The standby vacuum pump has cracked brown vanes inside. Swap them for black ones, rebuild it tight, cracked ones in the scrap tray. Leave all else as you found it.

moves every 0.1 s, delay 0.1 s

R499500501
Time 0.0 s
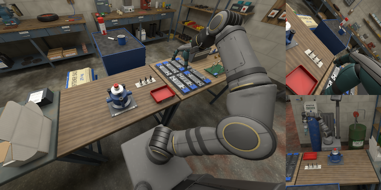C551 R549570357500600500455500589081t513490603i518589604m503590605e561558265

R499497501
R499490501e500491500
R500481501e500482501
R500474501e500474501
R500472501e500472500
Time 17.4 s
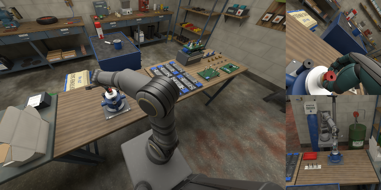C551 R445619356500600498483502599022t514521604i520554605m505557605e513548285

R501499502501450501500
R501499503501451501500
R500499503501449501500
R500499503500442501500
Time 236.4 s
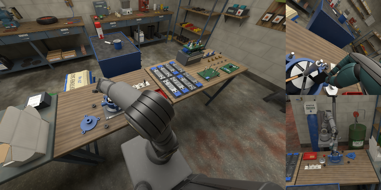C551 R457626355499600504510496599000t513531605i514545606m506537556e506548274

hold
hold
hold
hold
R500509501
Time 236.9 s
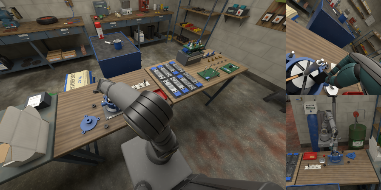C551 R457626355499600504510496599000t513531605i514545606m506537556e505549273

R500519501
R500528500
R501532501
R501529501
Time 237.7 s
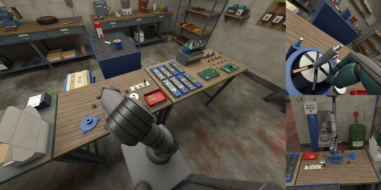C551 R457640355499600504510496599000t513531605i514546606m506537556e495552272

Rt501498500i500502500
Rt501497500i500502500
Rt500494500i499507500m500500501
Rm500500502
Rt499498500i499504500m500501503
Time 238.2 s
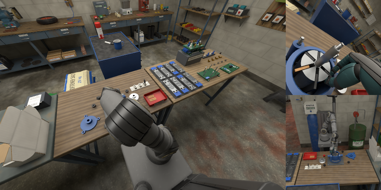C551 R457640355499600504510496599003t513528605i513549606m506537556e495553272

Rt500501500i500503500m500501503
R502493502t500501500i499504500m500500502
R501481502m499500502
R498464503500498500500i499504500
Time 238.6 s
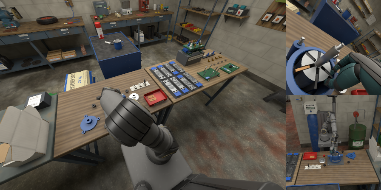C551 R457640355499600505510496599006t513526605i513551605m506538559e495553272

R492448506500495500500m500500502
R482440512499489500500i500499500
R468440520499482500500i500499500
R457450524499473500500m500499501
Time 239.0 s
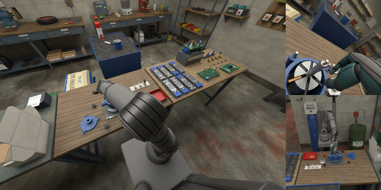C551 R454626357499600504505496600007t513526605i513554605m505537562e504549274

R450465524499464499500
R455483515499458499500
R466501501499455499500
R483518483499454500500
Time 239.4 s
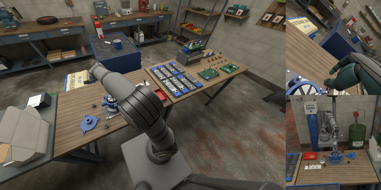C551 R440613363499600502470498595006t513526605i513553605m505537563e501550280

R501533466499455500500
R512543458500461500500
R516549460500470500500
R514547470500480499500
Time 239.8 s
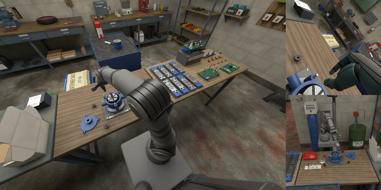C551 R437621355499600500428500570006t513526605i513553605m505536563e507549284

R510540483500489499500
R506527493
R503515498
hold
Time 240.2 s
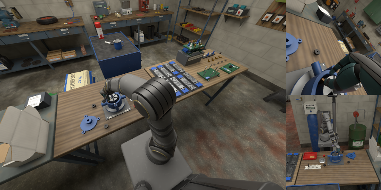C551 R440634347500600500417500556006t513526605i513553605m505536563e509548285

hold
hold
hold
R500504500t500501500i500499500
R501509500
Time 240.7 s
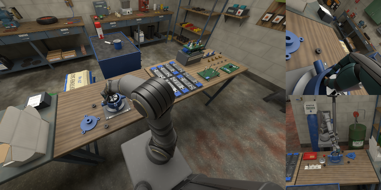C551 R440636347500600500417500556006t513526605i513553605m505536563e508549285

R501511500
R501510500
hold
hold
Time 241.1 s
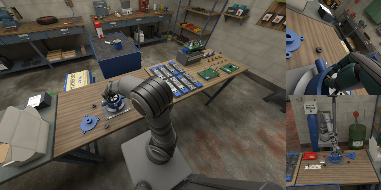C551 R440639347500600500417500556004t513527605i513550605m505536563e507549286

Ri500503501
R499502500t500504500i500500501
Rt500506500i500497501
Rt500506500
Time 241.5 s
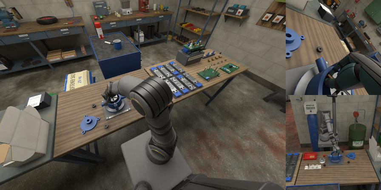C551 R440640347500600500417500556003t513527605i513549605m505536563e507549286

Rt500506500i501495500
Ri501495499
Rt500505498i501494498m500500499
Rt500509496i501491496m500500497
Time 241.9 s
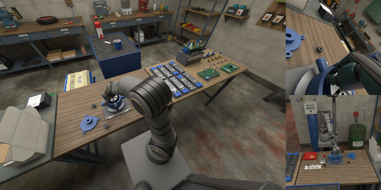C551 R440640347500600500417500556000t513532606i514546606m505536563e507549286

Rt501510496i502490496
Rt501511496i502490496m500500497
Rm500500497
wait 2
R500499500m500500497
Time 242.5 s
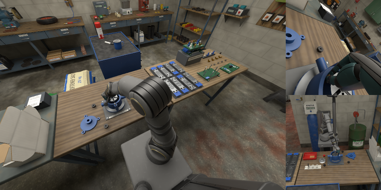C551 R440640347500600500417500556000t513533605i514546605m505537558e507549286

R500493500
R500483500
R500472500m500500498
R501464501t501509497i501492497
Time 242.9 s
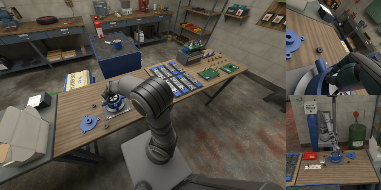C551 R440637347500600500417500556000t513533605i514545605m505537555e508549286

R501463501t501506498i501494498m500501499
R501464501i500495499m500501501
R501472501m500500502
Rt501505498
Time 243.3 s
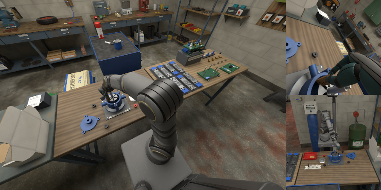C551 R440626347500600500417500556000t513533605i514546606m506537554e512547283

hold
hold
hold
R506490502498504499500
R515482504497510496500
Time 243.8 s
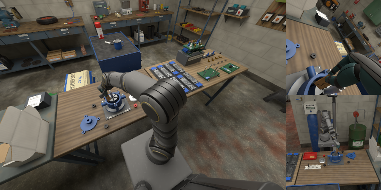C551 R440623347500600500417500556000t513532604i513546606m506537556e514547282

R534482508493522492500
R552489513489534489500
R566500518485544488500
R574509520482549488500t500506499i501494498m500500501
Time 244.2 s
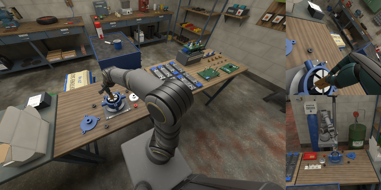C551 R449618348506600493430509570000t513532604i513546606m506537556e518546281

R577516520479551490500t500507498i501493497
R579522519478551492500t501509498i502492497m500500499
R580526519477551496500t501510497i502491497
R581528518476551499500i501490497m500500498
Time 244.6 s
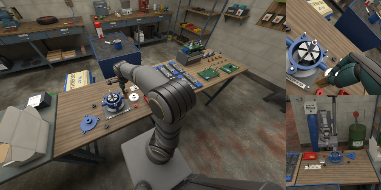C551 R473622354506594467478533592000t513532605i514546606m506537556e518547282

R582530518477551502500t501510497i501489496m500500498e479509528
R582531517478550505500
R582532516479550509500t501507498i501492497m500501499
R581533515481549512500t501505498i501496498
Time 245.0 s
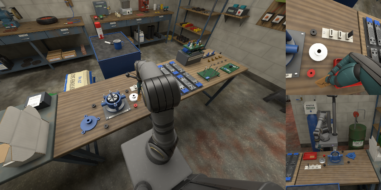C551 R499631359480582447528557577000t513532605i514545606m506537554e512549290

R576532513484547513500t501506498m500500502
R568530511487542513500t501507498i501494498
R554524508491533511500i501493498
R539518505495524509500t501505498i501494498
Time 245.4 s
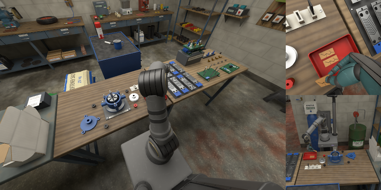C551 R522641363441566453552575541000t513533605i514546606m506537555e511556307

R522510503m500500501
R510505501499506502500
hold
hold
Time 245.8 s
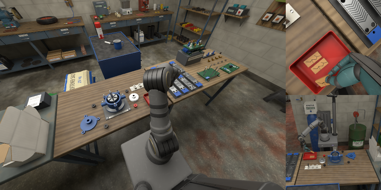C551 R532646365428559464552581527000t513532605i514546605m506537556e515560314

hold
R499511500
R498521500
R498526499
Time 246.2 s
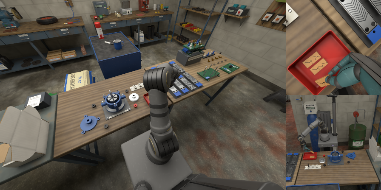C551 R532647365428559464553581526000t513532604i514546605m506537556e515561315

R499524500500501500500t500504499i500496499
R499516499t500501500i500499500
R500509500t500499500i500501500
Rt500499500
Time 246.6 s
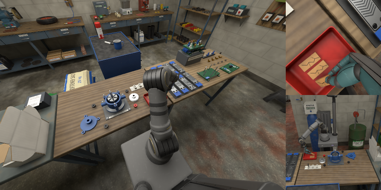C551 R531655365427559464553581526000t513531605i514546606m506537556e515563318

Rt500498500i500502500
Rt500497500i500503500
Rt500494500i499506500m500500501
Rt500496500m500499503
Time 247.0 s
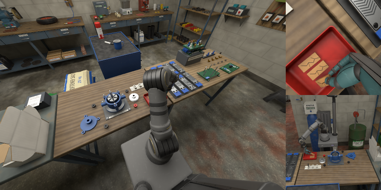C551 R531655365427559464553581526002t513529605i514549606m506537556e515564318

Rt500497500m500499503
Rm500500504
Rm500500502
R504497502m500500502
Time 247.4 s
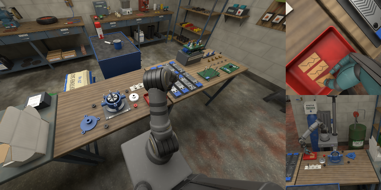C551 R531655365427559464553581526007t513525605i513553606m506537560e515564318

R508493505m500500502
R505486512502500495500
R498481521505500489500
R487478536510500479500
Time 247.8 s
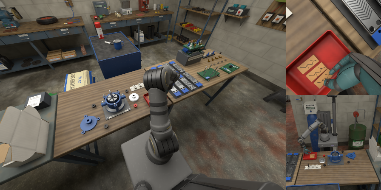C551 R533652367429561465555579527007t513525605i513553606m506536562e515564318

R477478551515500470500e460501488
R470478563519500463500
R464480569521499459500
R460481570521499459500
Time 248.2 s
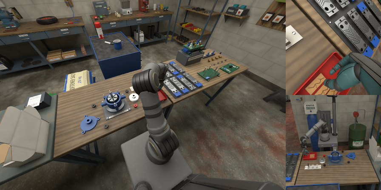C551 R527647384454585476577552537007t513525605i513553606m506537562e505564315

R456484569520499461500
R452488564517499468500
R452493556512499478500
R460502542507500488500
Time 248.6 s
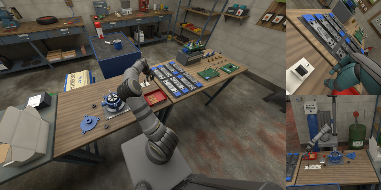C551 R517642404489599494589513544007t513525605i513553606m506537563e488577316

R471510527
R484511514
hold
hold
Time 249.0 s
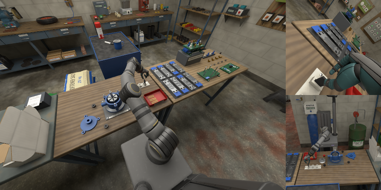C551 R506644415500600499590500544007t513525605i513553606m506537563e487589323

hold
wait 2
Re505494500
Re510489502
Re515485503
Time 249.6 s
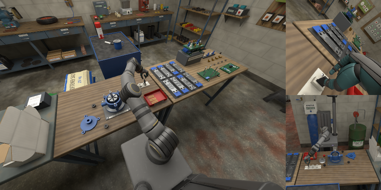C551 R505644415500600500590500544007t513525605i513553606m506537563e487589323

Re517484503
Re518485504
Re519487504
Re519489505
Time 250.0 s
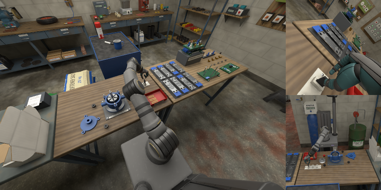C551 R505644415500600500590500544007t513525605i513553606m506537563e492584324

Re516492504
hold
hold
hold
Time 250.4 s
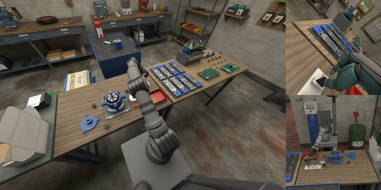C551 R505644415500600500590500544007t513525605i513553606m506537563e497581326

hold
hold
R500505500500499500500
R501511500
R501514500
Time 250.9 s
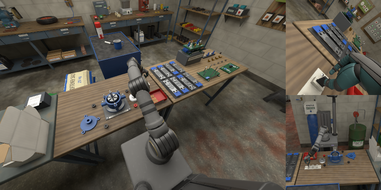C551 R505644415500600500590500544007t513525605i513553606m506537563e498581326

R501512500500499499500
R500508500
hold
hold
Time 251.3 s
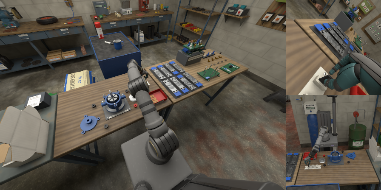C551 R505648415500600500589500545007t513525605i513553606m506537563e497582326

Rt500504500i501496500
Rt500506500i501494500
Ri501493500
Rt500506500i501493500
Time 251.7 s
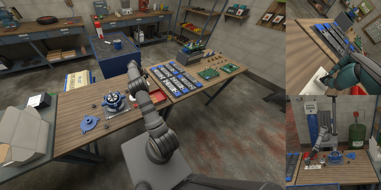C551 R505649415501600500589500546003t513528605i513551606m506537563e497583326

Rt500505500i501493499
Ri500497499
Rt500505498i500494498m500500499
Rt501507497i501493497m500500497
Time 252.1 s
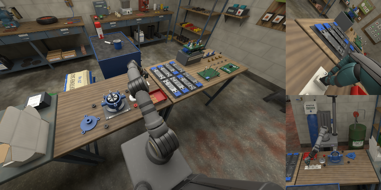C551 R505649415501600500589500546000t513531606i514546606m506537563e497583326

Rt500508497i501492497
Ri501492498m500500497
Rm500500497
hold
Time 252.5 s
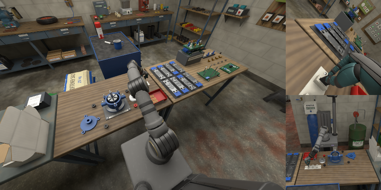C551 R505649415501600500589500546000t513532605i514546606m506537560e497583326

hold
R501499500t501507498m500500498
R501497500
R501490500
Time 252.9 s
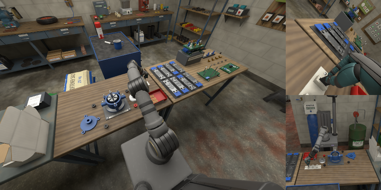C551 R505649415501600500589500546000t512532605i514545606m506537557e497583326

R500482500
R500477500
R500477500
R501483500
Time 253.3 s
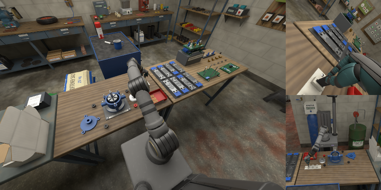C551 R505644415500600500589500546000t512532605i514545606m506537556e498581325

hold
hold
hold
hold
R494492494500490500500
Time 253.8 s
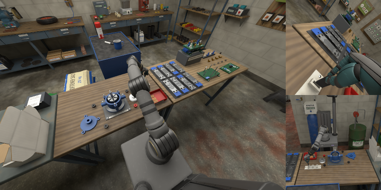C551 R505640415500600500589500546000t512532605i514545606m506537556e498580325

R487482486501478500500
R476469475501461499500
R467460465501448498500
R461454458501440498500
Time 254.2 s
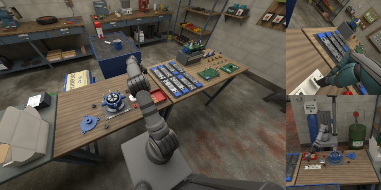C551 R502636412501600501578499562000t512532605i514545606m506537556e498571318

R458452454501436498500
R457452452502437499500
R457452452502438499500
R455453452503441500500
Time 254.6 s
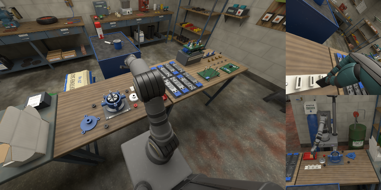C551 R489621398502600503520497598000t512532605i514545606m506537556e509553299

R455455452503444500500
R454458451502448500500
R452460450502452501500
R450464448501458501500
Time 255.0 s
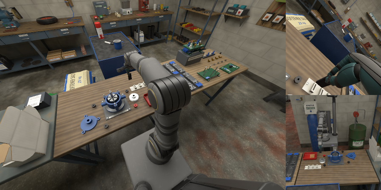C551 R476608384500600506464494593000t512532605i514545606m506537556e519547286

R448470446500466502500
R446480445499477501500
R446492445499486501500
R451513449
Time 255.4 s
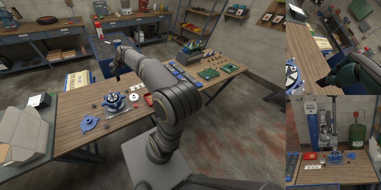C551 R458596365496600508425492566000t512532605i514545606m506537556e521546280

R458533455
R469551467
R479560478
R488556488
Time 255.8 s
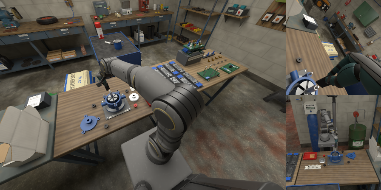C551 R443604350496600507422492562000t512532605i514545606m506537556e521546277

R495545494
R499529498
R500517500
R500508501
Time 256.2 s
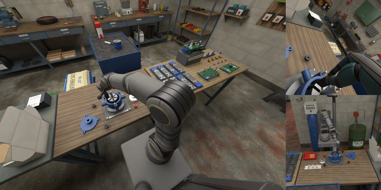C551 R440620347495600507422492562000t512532605i514545606m506537556e518546280

R500504501t502508498i501494498
R501503500
R501502500
hold
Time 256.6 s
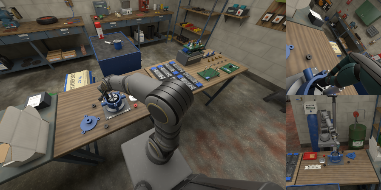C551 R440622347495600507422492562000t513531605i514544606m506537556e517546281

hold
R500502503497500497500
R499504505495500495500
R499505505496500495500
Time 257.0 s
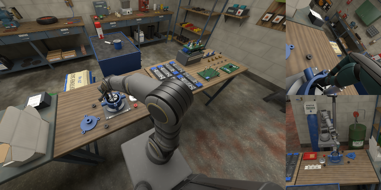C551 R440623346496600506422493562000t513531605i514544606m506537556e517546281

R500505503
R501504501
R501504501
R501505501
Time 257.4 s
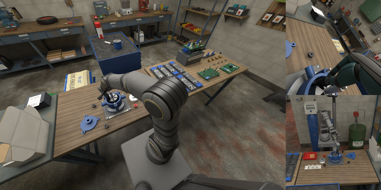C551 R440624347500600503421498562000t513531605i514544606m506537556e515547284

R500504501
R500504501
R500503500
hold
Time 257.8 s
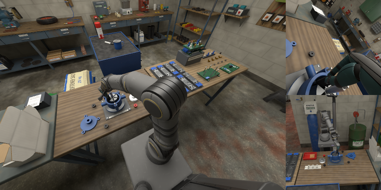C551 R440626347500600503421499562000t513531605i514544606m506537556e515547284

R501501500
hold
hold
R500509501
